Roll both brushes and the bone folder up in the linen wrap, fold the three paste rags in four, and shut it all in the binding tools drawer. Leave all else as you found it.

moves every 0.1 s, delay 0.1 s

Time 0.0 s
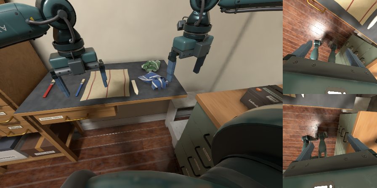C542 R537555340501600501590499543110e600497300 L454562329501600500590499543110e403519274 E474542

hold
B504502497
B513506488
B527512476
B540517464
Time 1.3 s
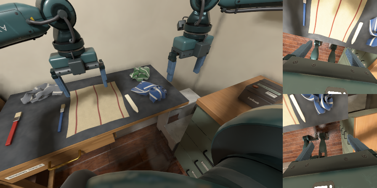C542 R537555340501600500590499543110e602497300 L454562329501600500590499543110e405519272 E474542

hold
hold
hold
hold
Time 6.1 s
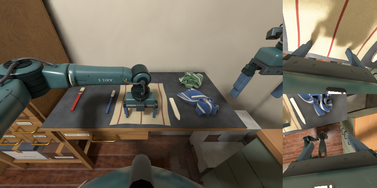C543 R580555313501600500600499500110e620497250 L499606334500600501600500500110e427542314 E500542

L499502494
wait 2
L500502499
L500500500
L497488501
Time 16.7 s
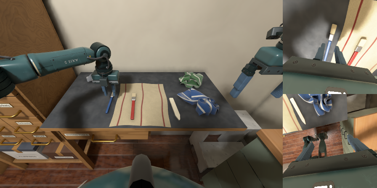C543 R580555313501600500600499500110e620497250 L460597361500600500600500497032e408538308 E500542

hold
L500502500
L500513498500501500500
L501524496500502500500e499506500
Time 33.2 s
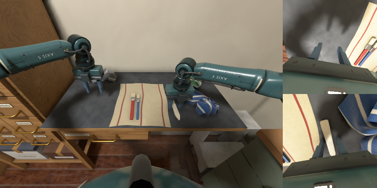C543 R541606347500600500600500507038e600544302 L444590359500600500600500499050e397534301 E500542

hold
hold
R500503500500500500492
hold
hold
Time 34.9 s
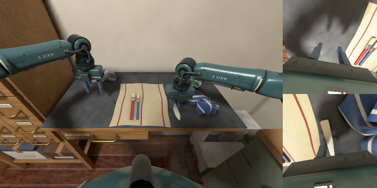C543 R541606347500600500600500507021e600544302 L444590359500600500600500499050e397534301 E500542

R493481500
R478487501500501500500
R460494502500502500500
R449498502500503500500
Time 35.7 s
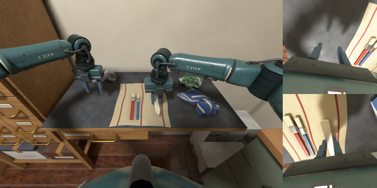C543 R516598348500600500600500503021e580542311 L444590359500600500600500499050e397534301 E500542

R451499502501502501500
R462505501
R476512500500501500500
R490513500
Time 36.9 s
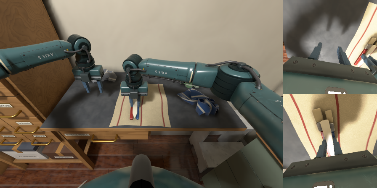C543 R493603349500600501600500499021e560545315 L444590359500600500600500499050e397534301 E500542

hold
hold
hold
R500499500500500500513
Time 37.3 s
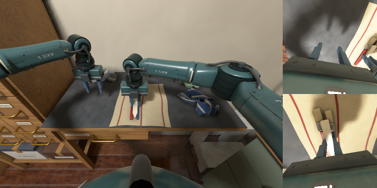C543 R494603349500600500600500499021e560545315 L444590359500600500600500499050e397534301 E500542

hold
hold
hold
hold
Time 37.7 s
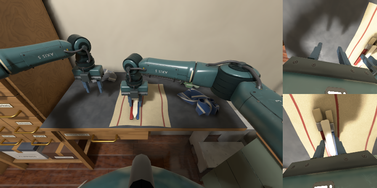C543 R494603349500600500600500499034e560544315 L444590359500600500600500499050e397534301 E500542

hold
hold
R500493500
R500485500
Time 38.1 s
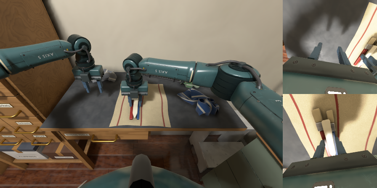C543 R494603349500600500600500499034e560544315 L444590359500600500600500499050e397534301 E500542

R500481500
R502481499
R515477493
R529474487
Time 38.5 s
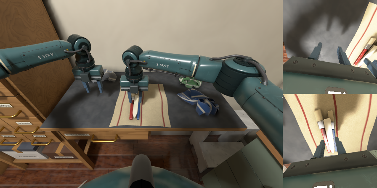C543 R494595348500600500600500499034e560541315 L445590359500600500600500499050e397534301 E500542

R538472484
R538472483
R538472483
R535474484e535486488
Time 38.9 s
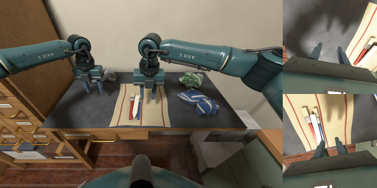C543 R509583341500600501600500499034e576536312 L444590359500600500600500499050e397534301 E500542

R523483490e523490491
Re507496497
hold
R499501500
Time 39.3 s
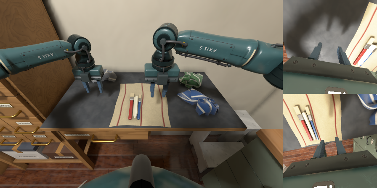C543 R517577338500600500600500499034e585532309 L444590359500600500600500499050e397534301 E500542

R498503501500500500540
R485512508500500500540
R470523516500500500540
R463530519
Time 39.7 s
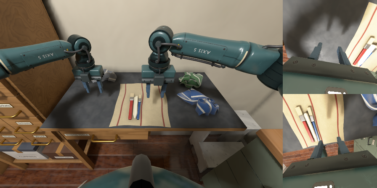C543 R513581340500600500600500499050e583533310 L444590359500600500600500499050e396534301 E500542

R462531520
R463530520
R465529519
R477524512
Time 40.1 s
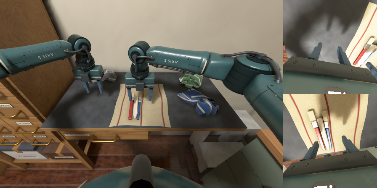C543 R497593348500600500600500499077e566539314 L444590359500600500600500499050e397534301 E500542

R491519504
R499515501
R500514500
R500514500
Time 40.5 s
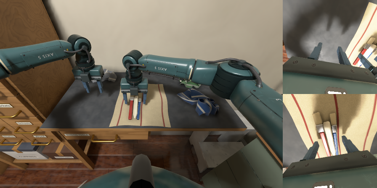C543 R493601351500600500600500499077e558543315 L444590359500600500600500499050e397534301 E500542

R500514500
R501509500
R500503500
hold
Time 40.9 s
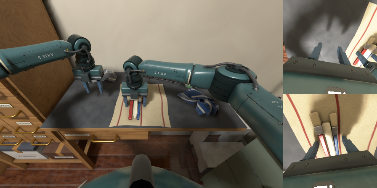C543 R494606351500600500600500499077e558546315 L444590359500600500600500499050e397534301 E500542

hold
R500500500500499500497
hold
R500500500500500500497
R500500500500500500497
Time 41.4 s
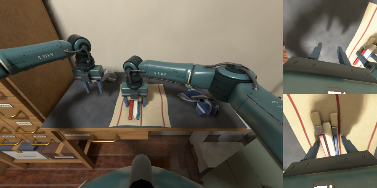C543 R493606351500600500600500500073e558546315 L444590359500600500600500499050e397534301 E500542

hold
R500500500500500500497
hold
R500500500500500500497
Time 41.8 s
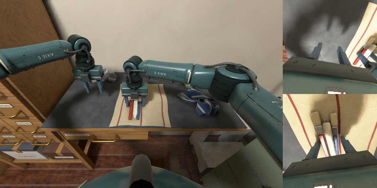C543 R493606351500600500600500500068e558546315 L444590359500600500600500499050e397534301 E500542

hold
R500500500500500500497
hold
R500500500500500500497
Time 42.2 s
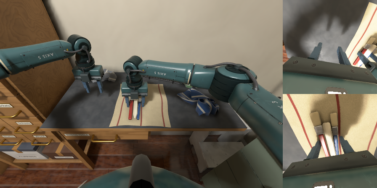C543 R493606351500600500600500500062e558546315 L444590359500600500600500499050e397534301 E500542

hold
R500500500500500500497
hold
R500500500500500500497
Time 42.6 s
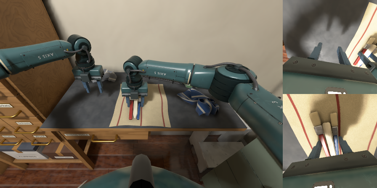C543 R493606351500600500600500500056e558546315 L444590359500600500600500499050e397534301 E500542

hold
R500500500500500500497
hold
R500500500500500500497
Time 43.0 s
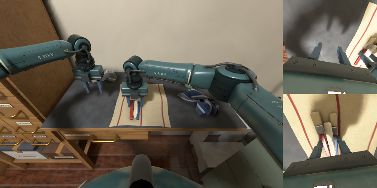C543 R493606351500600500600500500050e558546315 L444590359500600500600500499050e397534301 E500542

hold
R500500500500500500497
hold
R500500500500500500497
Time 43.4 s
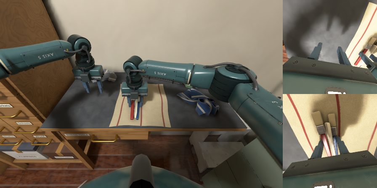C543 R493606351500600500600500500044e558546315 L444590359500600500600500499050e397534301 E500542

hold
R500500500500500500497
hold
R500500500500500500497
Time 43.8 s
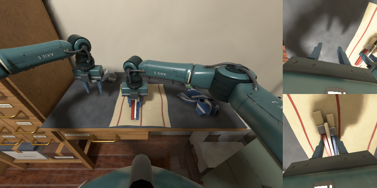C543 R493606351500600500600500500039e558546315 L444590359500600500600500499050e397534301 E500542

hold
R500500500500500500497
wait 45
R501499500
R502498501
R504498501
R505499500
R506499500
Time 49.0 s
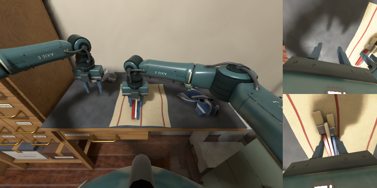C543 R494605351500600500600500500039e559546315 L444590359500600500600500499050e397534301 E500542

R506500500
R504501500
R502502500
hold
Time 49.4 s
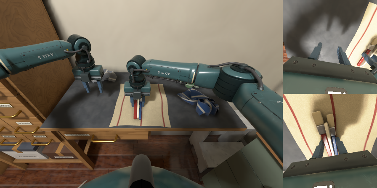C543 R496605351500600500600500500039e561546314 L444590359500600500600500499050e397534301 E500542

hold
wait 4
R500500500500500500509
hold
hold
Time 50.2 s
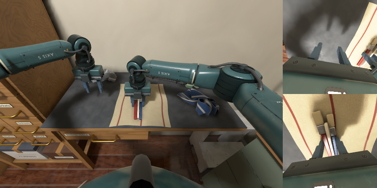C543 R497606351500600500600500500042e562546314 L444590359500600500600500499050e397534301 E500542

hold
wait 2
R500491500
R500482500
R500477500
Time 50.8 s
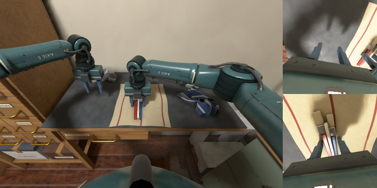C543 R497605351500600500600500500048e562545314 L444590359500600500600500499050e397534301 E500542

R502478499
R512478494
R524478489
R531477486
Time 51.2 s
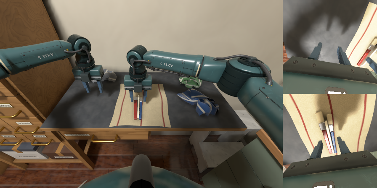C543 R498595350500600500600500500048e564540314 L445590359500600500600500499050e397534301 E500542

R531477485
R530477485
R530478485
R530478485
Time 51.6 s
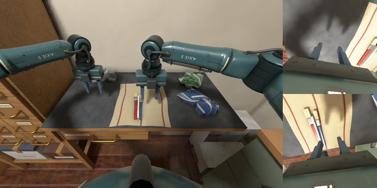C543 R511585343500600501600500500048e578536312 L444590359500600500600500499050e397534301 E500542

R529479486
R518487491
R507495497
hold
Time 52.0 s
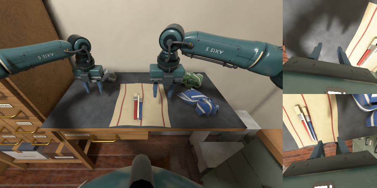C543 R522577338500600501600500500048e589532307 L444590359500600500600500499050e396534301 E500542

hold
hold
R499501499
R496502498499501502500e499497500
R492504497499501504500
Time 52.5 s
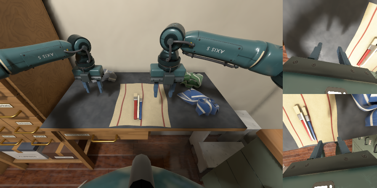C543 R522577338500600500600500500048e589532307 L444590359500600500600500499050e397534301 E500542

R489505496499501505500
R485507494498501507500e501503500
R481509492497501510500e503503499
R478509490497502512500e503504499
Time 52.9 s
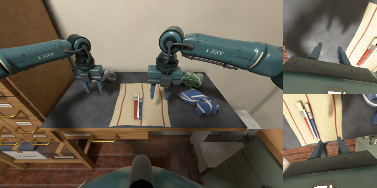C543 R517579336493600498600507499048e589533307 L444590359500600500600500499050e397534301 E500542

R475509487496502513500e503506499
R471508486495503515500e501507500
R468508484494504517500e503507499
R466506481493506518500e503508499
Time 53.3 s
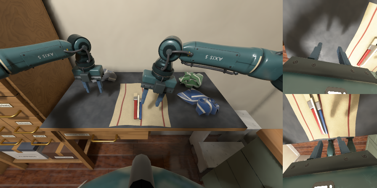C543 R507583331474596493597526495048e590535307 L444590359500600500600500499050e397534301 E500542

R465503480492507519500e503511499
R464500479490508521500e504511499
R464497479488509522500e505510498
R465493480487511522500e504510498
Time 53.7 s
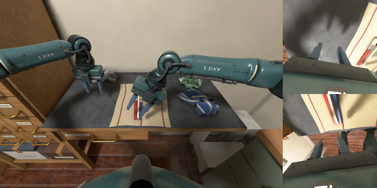C543 R492585323448584487585549482048e591539307 L445590359500600500600500499050e397535301 E500542

R466489481485512522500e503513498
R468486483484514523500e505513497
R472484486482516523500e504511497
R476482490481517522500e506514496
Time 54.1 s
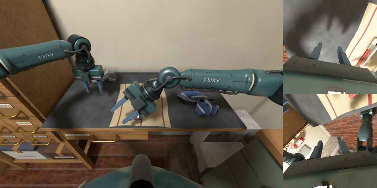C543 R478581315422560483560567456048e593544306 L445590359500600500600500499050e397534301 E500542

R480480496480518522500e505514496
R485480500479520522500e504513496
R490482506478522521500
R495485511478522519500
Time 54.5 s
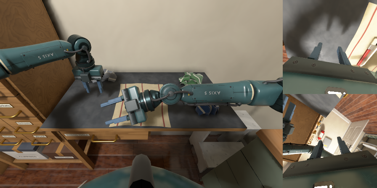C543 R469574313404528494523563426048e594548304 L444590359500600500600500499050e397534301 E500542

R501488516479523518500
R507491520480524517500
R512495523482525516500
R516498525485525514500
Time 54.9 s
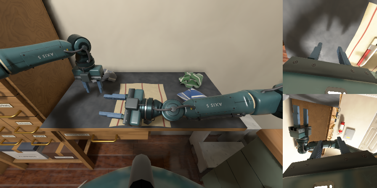C543 R469568319402504521482538409048e596552303 L444590359500600500600500499050e397534301 E500542

R521501525488526512500e500512497
R524503524490526510500e499510498
R527505522492525509500e498508499
R529506521494525507500e496508500
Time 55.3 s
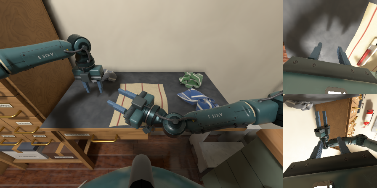C543 R477568329417495555445514418048e596558301 L444590359500600500600500499050e397534301 E500542

R532506518495524505500e498507499
R533507515496523504500e497507499
R534507512497523503500e497507500
R533508509498522502500e495507501
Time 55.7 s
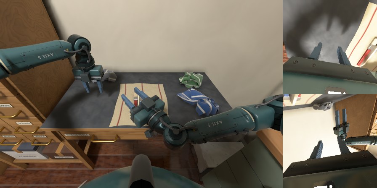C543 R490571336441494580419503441048e595561301 L444590359500600500600500499050e397534301 E500542

R533508506498520501500e496506500
R532507503498519501500e497506500
R531507501498518500500e497505500
R528507499498516500500e497505500
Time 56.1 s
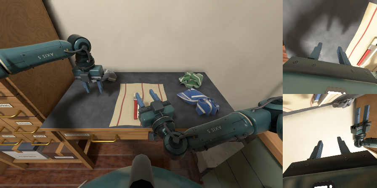C543 R504574339467495594406499467048e594563301 L444590359500600500600500499050e397534301 E500542

R526506498498515500500e497505500
R523506497498513500500e497505500
R520505496498511499500e498503500
R516504496499509499500e498503500
